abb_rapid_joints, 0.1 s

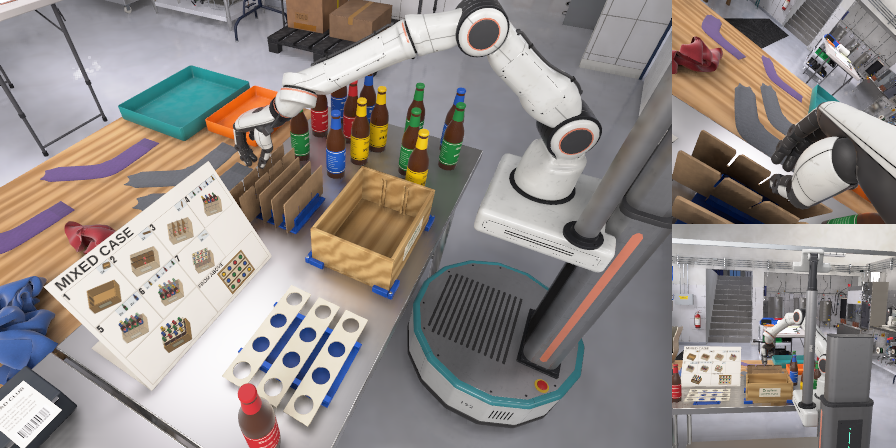R joints -25 43 75 -45 33 45, 803 300 138, 8 0 -100, 100 -1 8, 13, tips 21 49 176, 33 84 178, 9 84 178, -14 57 94, -31 56 85. Torso joints 522. Base. Camera 137 1034 859, 34 -61 -71, -88 -48 0
MoveAbsJ [-25.4,42.8,74.9,-45.3,33.2,44.8], vmax, fine, tool0;
g_MoveTo 13.2;
Set_thumb [21.0,49.3,176.5];
Set_index [33.5,83.8,178.5];
Set_middle [8.6,83.8,178.0];
Set_ring [-14.0,57.4,93.8];
Set_little [-30.6,55.6,84.9];
Set_torso [521.5];
Set_base [0.0,0.0,0.0];

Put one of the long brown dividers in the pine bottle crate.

MoveAbsJ [-25.7,43.8,76.2,-48.5,31.5,49.1], vmax, fine, tool0;
g_MoveTo 13.5;
Set_thumb [21.0,49.1,176.5];
Set_index [33.5,83.9,178.5];
Set_middle [8.6,84.0,178.1];
Set_ring [-14.1,57.5,94.1];
Set_little [-30.0,55.6,84.9];
Set_base [0.0,-0.1,0.0];
